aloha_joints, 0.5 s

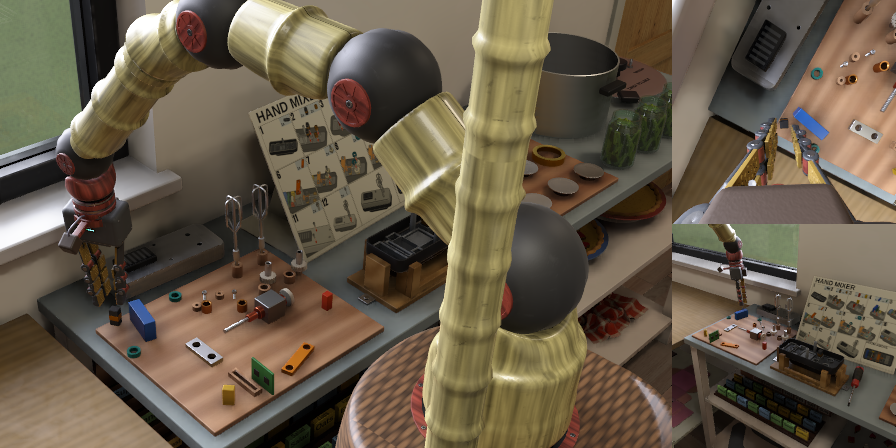R joints -1 53 24 61 -9 38 71, 760 -13 83, 5 -9 -99, -89 -45 0, 22. Torso joints 377. Base. Camera -300 695 1038, 53 -64 -55, -75 -66 5
[-0.016, 0.932, 0.425, 1.069, -0.152, 0.670, 1.237, 0.17, 0.377, 0.000, 0.000, 0.000]

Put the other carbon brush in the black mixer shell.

[-0.013, 0.966, 0.424, 1.046, -0.154, 0.660, 1.234, 0.17, 0.377, 0.000, 0.000, 0.000]
